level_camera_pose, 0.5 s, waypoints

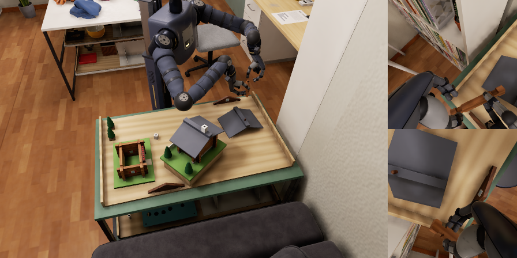R 285 1000 1196, 91 43 -2, -42 90 6, 18, tips 15 30 124, 23 63 125, 6 63 125, -10 43 56, -22 42 51. L 321 962 1262, -41 89 -17, -91 -40 11, 30, tips 15 -25 124, 24 -70 126, 6 -70 125, -10 -40 66, -22 -39 60. Base. Camera 1144, 0 74 67, 100 1 0
R571750549591543498458590506018t500500500i500500500m500500500r500500500l500500500 L580741566459589483409460511030t500500500i500500500m500500500r500500500l500500500 B500500500

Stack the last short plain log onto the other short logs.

R571750549591542498458590506004t502517495i498489496m500492497r500499500l501499501 L577749564459589482409460511020t500495500i500507499m500505500r500499500
